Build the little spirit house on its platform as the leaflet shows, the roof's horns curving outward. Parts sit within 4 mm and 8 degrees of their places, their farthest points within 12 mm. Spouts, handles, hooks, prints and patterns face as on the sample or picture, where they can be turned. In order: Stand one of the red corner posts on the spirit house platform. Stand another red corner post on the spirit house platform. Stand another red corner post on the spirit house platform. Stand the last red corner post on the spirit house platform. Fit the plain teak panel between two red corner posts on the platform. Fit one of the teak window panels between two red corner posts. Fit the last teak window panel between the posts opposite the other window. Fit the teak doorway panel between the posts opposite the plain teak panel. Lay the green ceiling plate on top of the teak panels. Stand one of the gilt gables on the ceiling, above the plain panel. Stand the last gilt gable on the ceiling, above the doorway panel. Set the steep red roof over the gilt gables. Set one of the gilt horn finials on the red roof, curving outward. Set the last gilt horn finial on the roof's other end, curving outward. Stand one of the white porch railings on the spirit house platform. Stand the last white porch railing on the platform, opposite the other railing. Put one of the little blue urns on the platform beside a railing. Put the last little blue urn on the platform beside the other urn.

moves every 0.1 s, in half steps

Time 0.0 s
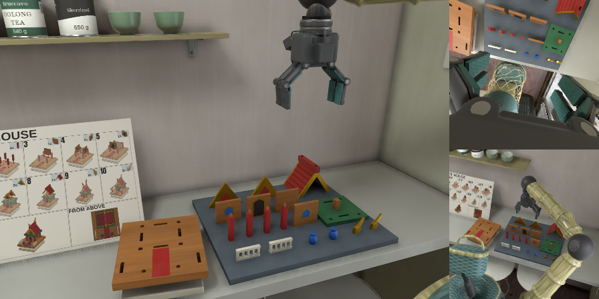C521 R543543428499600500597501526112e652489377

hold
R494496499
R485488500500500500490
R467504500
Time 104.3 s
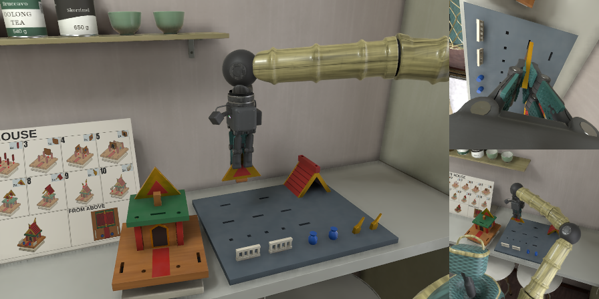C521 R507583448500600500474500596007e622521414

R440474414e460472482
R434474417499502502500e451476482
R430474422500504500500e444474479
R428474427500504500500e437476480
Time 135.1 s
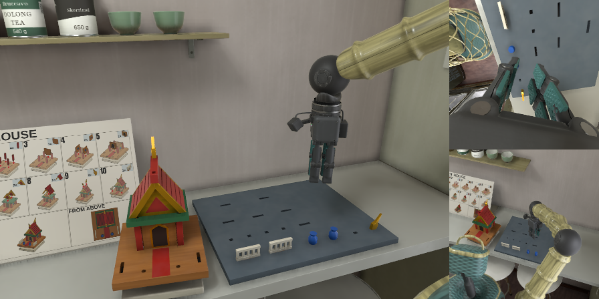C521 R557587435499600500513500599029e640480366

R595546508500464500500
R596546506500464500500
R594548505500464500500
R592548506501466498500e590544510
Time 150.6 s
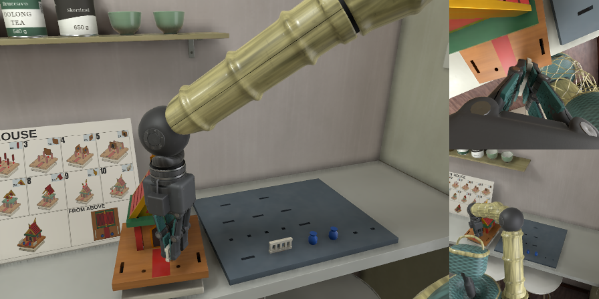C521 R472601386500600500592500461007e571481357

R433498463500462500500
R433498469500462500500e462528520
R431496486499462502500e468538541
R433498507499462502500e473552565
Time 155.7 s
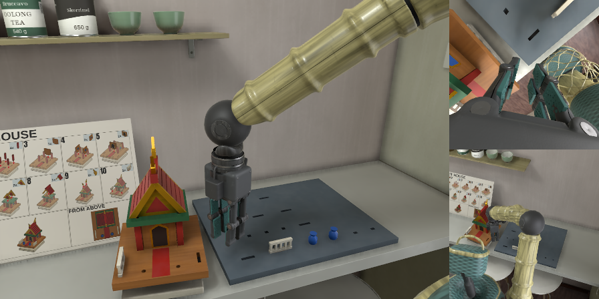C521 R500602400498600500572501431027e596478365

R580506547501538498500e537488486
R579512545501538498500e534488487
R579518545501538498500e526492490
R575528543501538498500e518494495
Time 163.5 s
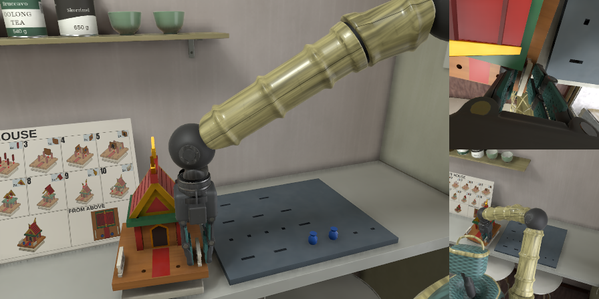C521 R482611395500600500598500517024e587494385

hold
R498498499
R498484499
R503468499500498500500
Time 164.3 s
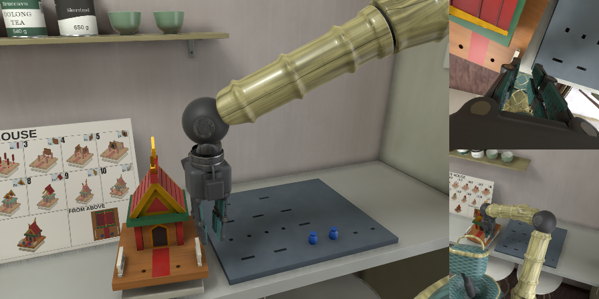C521 R490599397499600500593501536024e598492387

R564496518500464500500e573514529
R565504516500462500500
R564510518500462500500
R563512520501462498504e566524528
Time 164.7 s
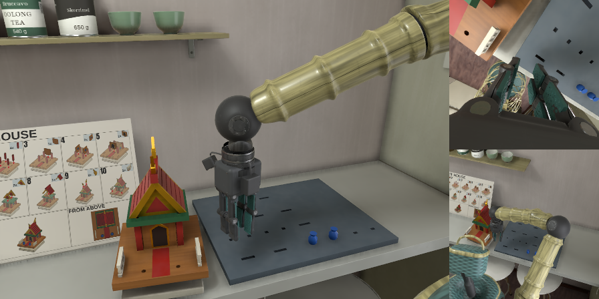C521 R505600401499600500579501561030e614496392

R563512522499464497500e566528528
R562512524499464497500e567530526
R563512526500462500500
R562512528500462500504
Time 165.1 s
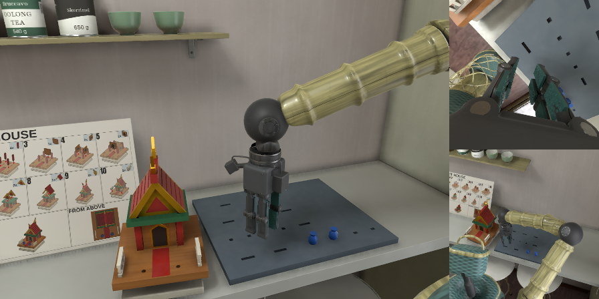C521 R519603406499600500558501581034e630503398

R559512529501464498500
R557512530501464498500e562536517
R558512531501464498500e566540519
R560512532500464500503e566538515
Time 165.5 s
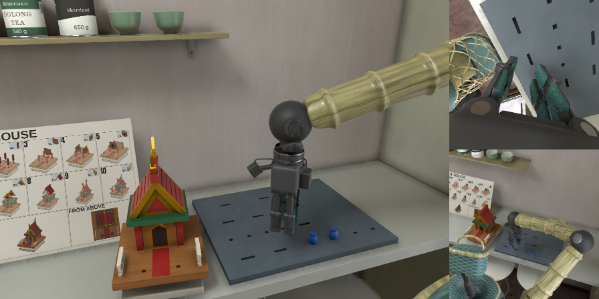C521 R532606413499600500533500594038e644510402

R558514531500464500500e561536510
R557516530501462498500e560538508
R554520531501462498500e557540506
R552526530500466500500e552540506
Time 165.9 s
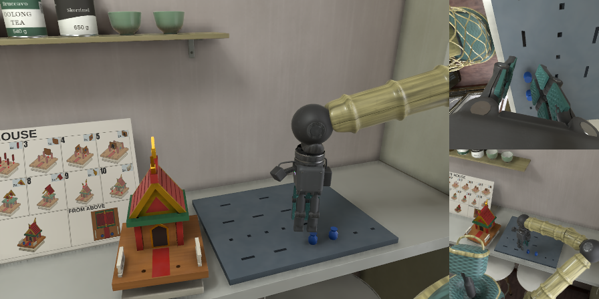C521 R543609419499600500509500600038e658519404

R544532524500474500500e541534506
R530532516501484498503e525526507
R514526508501492498503
R504514502
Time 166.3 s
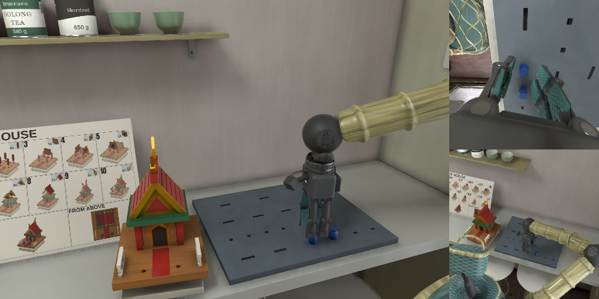C521 R550616424499600500494500600041e665525405

hold
hold
R500500500
hold
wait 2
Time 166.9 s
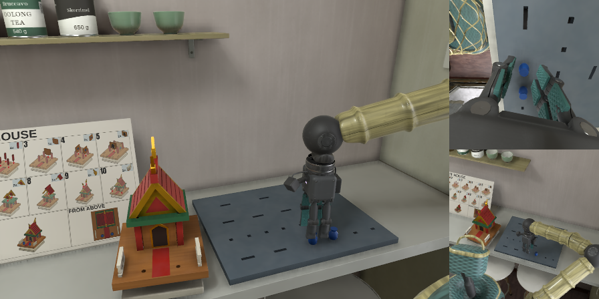C521 R550616423499600500495500600041e665525406

R498512499
R498524499
R500532500
R500532500
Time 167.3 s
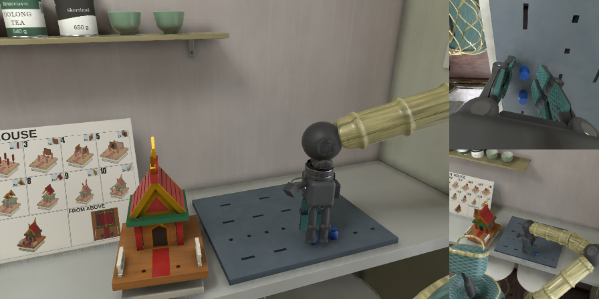C521 R550620423500600500495500600041e664526407

R500524500
R500512500
hold
R498500499
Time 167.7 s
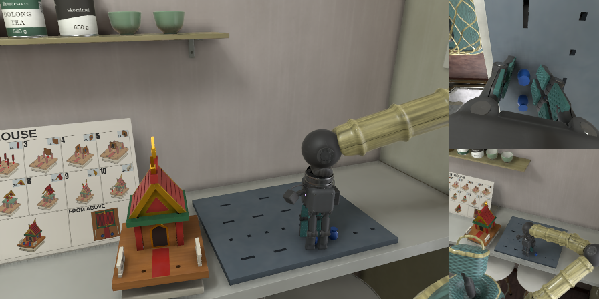C521 R550624423500600500495500600041e663527408

R498500499500500500460
hold
hold
hold
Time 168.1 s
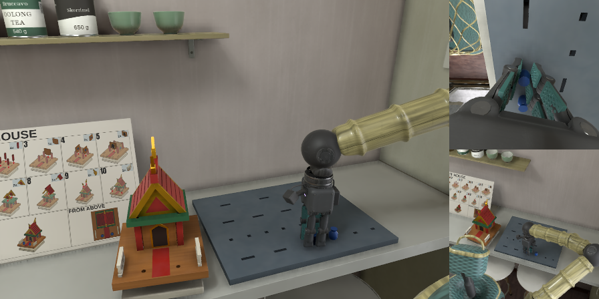C521 R550624423500600500495500600018e663527408

hold
hold
R500496500
R500484500e505502498
R498468499
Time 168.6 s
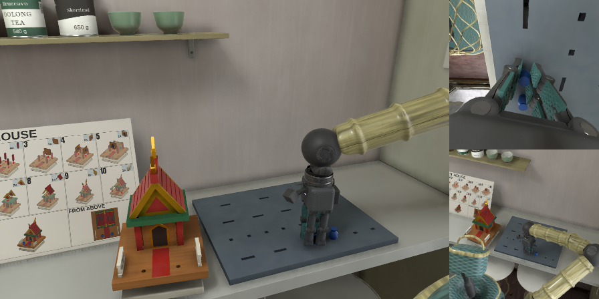C521 R550623424499600500495500600018e664527407

R492444494
R477424487e490468484
R453426472498498499500e467464491
R431438462498496499500e442462498
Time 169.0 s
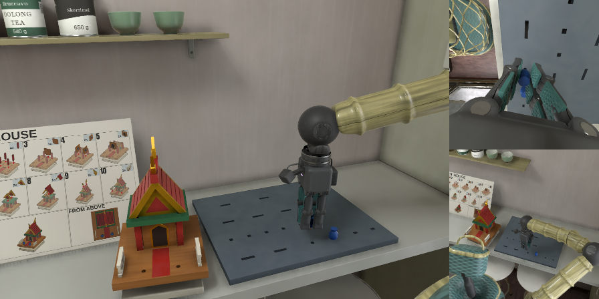C521 R547610421499600500494500600018e661521405

R417456456e427464502
R410468450500496500500e419468505
R409476450e414472505
R409484450499496502500e412474504
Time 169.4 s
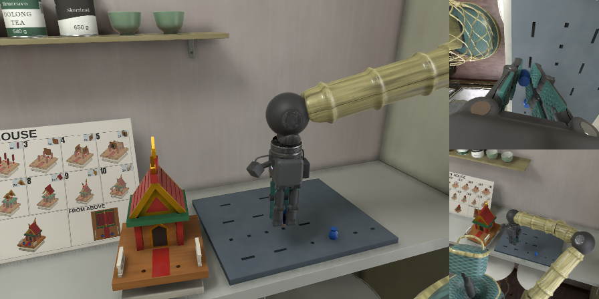C521 R526601410500600500491500600018e643513405

R409490450499496502500e411480503
R409492448499496502500e410482501
R407492449499496502500e407486497
R407490453500496500500e406488495
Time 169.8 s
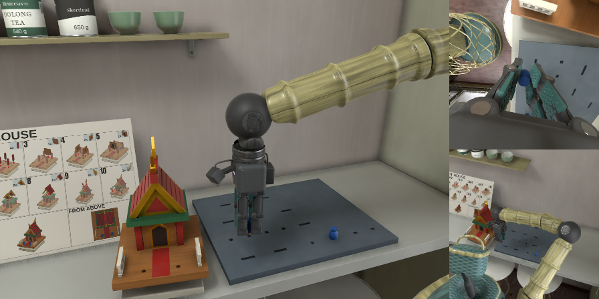C521 R506599399500600499488501599018e622509405

R404492454502496501500e405492492
R403492458501496503500e406494490
R403490462499496502500e406498488
R402492469e405504486
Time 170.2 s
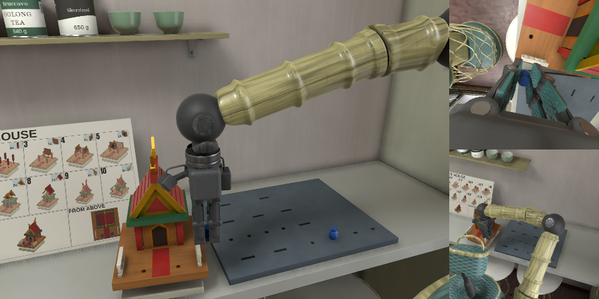C521 R485596390500600500485500599018e600508403

R399494476499496502500e405510486
R398500482e405516487
R405518487502496501500e408522489
R416536491e416530492
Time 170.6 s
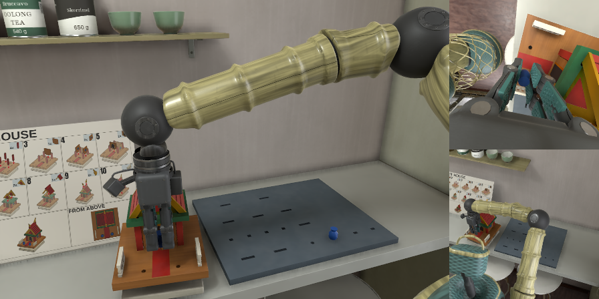C521 R463597385500600499483501598018e579511400

R445546495
R476542500
R496528500
R502514501499500502500
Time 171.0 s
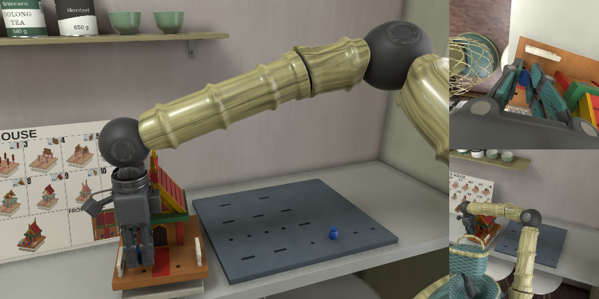C521 R455606384500600500482500598018e570515399

R500506500
hold
hold
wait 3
R502500501
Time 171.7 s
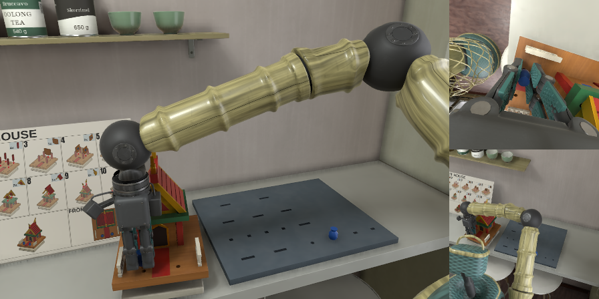C521 R455606384500600499482500598018e570516400

hold
hold
hold
R500504500
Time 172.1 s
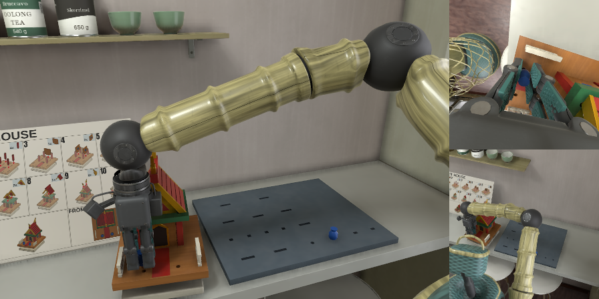C521 R455607385500600499482500598018e570516400

R500506500499498502500
R501512498
R501516498
R500518500
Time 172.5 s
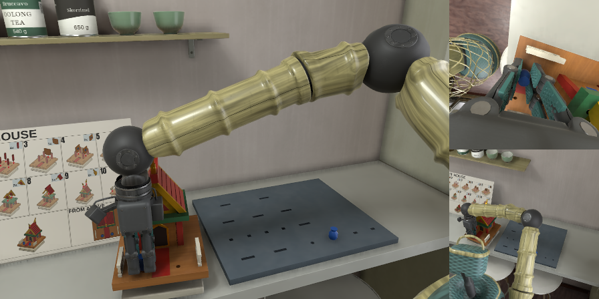C521 R455610384499600499481501598018e570517400

R500516500
R500514500
R500514500
hold
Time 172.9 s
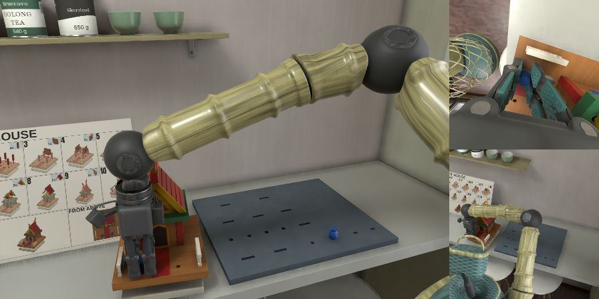C521 R455611385498600499481500598018e570517401

R500514500
hold
hold
R500508500e499508506
R500502500e500506504
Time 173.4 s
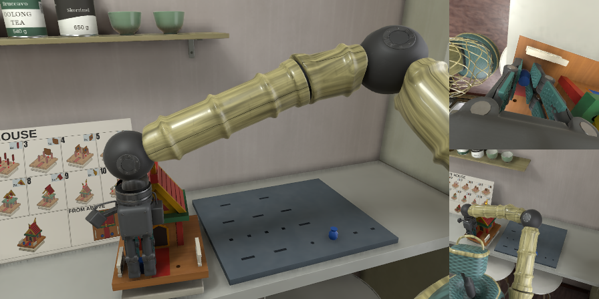C521 R455611384499600500481500598018e570517401

R500500500e501504503
R500500500500500500518e500502500
hold
hold
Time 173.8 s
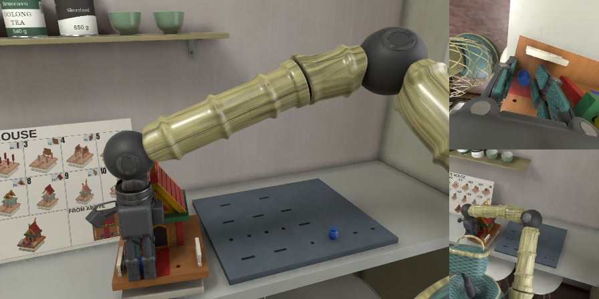C521 R455611385499600499481500598036e570518401

hold
R500496500
R500486500
R503470499
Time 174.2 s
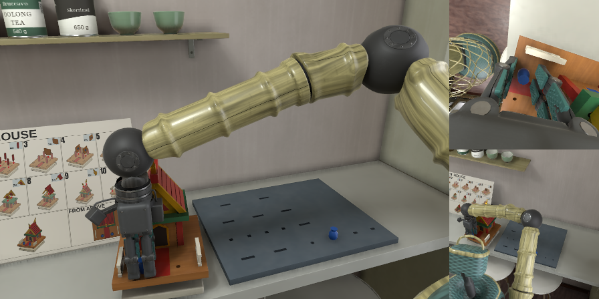C521 R455609385499600499481500598036e570517401

R512444497500502500500e521476492
R529426498500504500500e539466491
R561446501500506500500e564466499
R588478505500510500500e583472507
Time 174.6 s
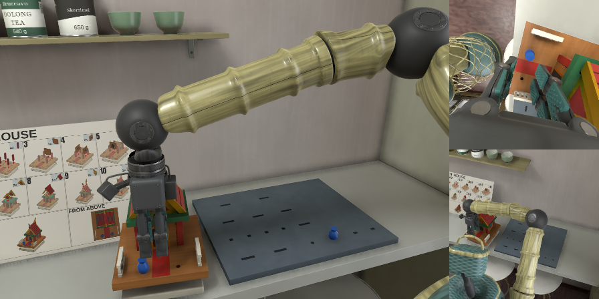C521 R463598384499600500484500599036e579510399

R598498516500510500500e591480513
R600504530499510497500e594488516
R599508538499510497500e596494515
R597508542500510500500e597498513
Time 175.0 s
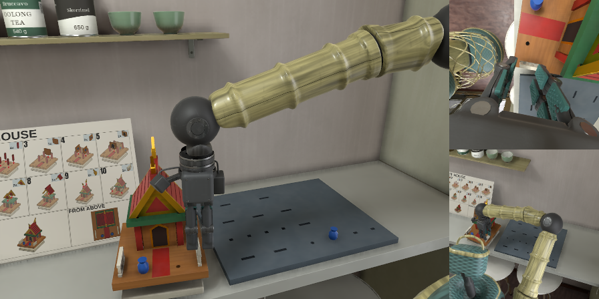C521 R487598391498600500493500600036e600507402

R597508542500510500500e596500511
R596506544499510497500e593502507
R596506544499510497500e592506505
R594508545501510498503e594508501
